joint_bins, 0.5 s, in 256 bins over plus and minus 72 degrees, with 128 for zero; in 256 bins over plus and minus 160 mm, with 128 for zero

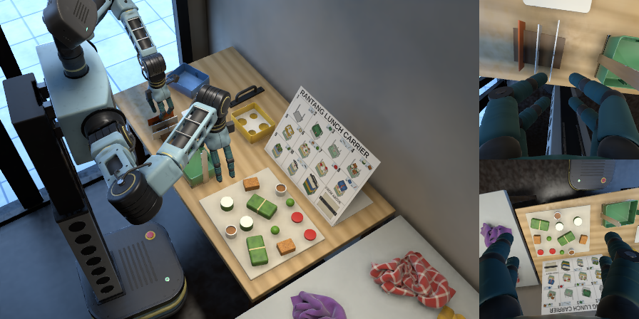R joints 15 110 7 128 -61 95 128, 327 -325 1236, 0 0 -100, 0 100 0, 112, tips 19 -66 131, 19 66 131, -19 66 131, -19 -66 131. L joints 96 55 -126 136 -111 66 10, 303 175 967, 0 -1 -100, 28 -96 1, 26, tips 19 20 131, 19 -22 131, -19 -20 131, -19 22 131. Torso joints 830. Base. Camera 28 -1145 2312, 26 57 -78, 91 -41 0

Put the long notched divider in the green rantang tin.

128 128 128 128 128 128 128 255 128 128 128 128 128 128 128 128 128 128 128 128 101 129 135 113 111 121 110 34 128 127 128 128 129 128 128 129 128 128 126 128 128 128 128 128
